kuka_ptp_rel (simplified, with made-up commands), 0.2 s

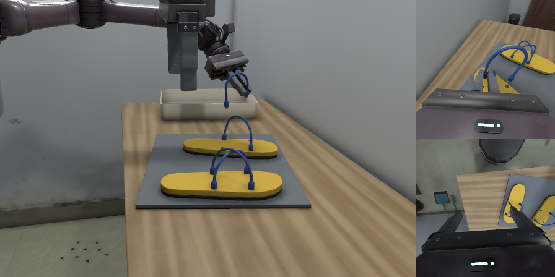R joints -29 146 49 100 -83 47 140, 463 -219 1122, 0 0 -100, 0 100 0, 110. L joints 96 46 -100 67 -38 38 -123, 695 176 996, 34 -74 -59, -94 -33 -12, 9. Torso joints 670. Base. Camera 381 -739 1221, 21 91 -35, 97 -22 1

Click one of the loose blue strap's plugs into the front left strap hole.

L: PTP_REL {A1 -5.87, A2 -1.08, A3 2.45, A4 -3.66, A5 4.64, A6 2.94, A7 1.58}
L: GRIP(0.0)
